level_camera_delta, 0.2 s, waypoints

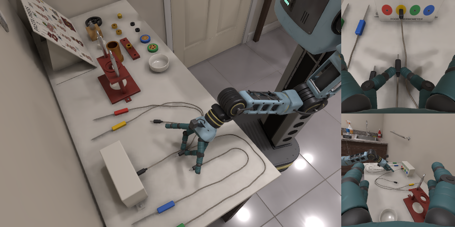R -84 409 832, 10 7 -99, -97 -20 -11, 112, tips 19 -66 131, 19 66 131, -19 66 131, -19 -66 131. L 4 703 326, -67 63 -39, -50 0 87, 112, tips 19 92 115, 19 -92 115, -19 -11 129, -19 11 129. Base. Camera 757, -4 83 56, 100 5 0

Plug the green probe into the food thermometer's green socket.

R500500500500500500500 L446470494500499500500t500500499i500500500m500519490r500481490 B500500500
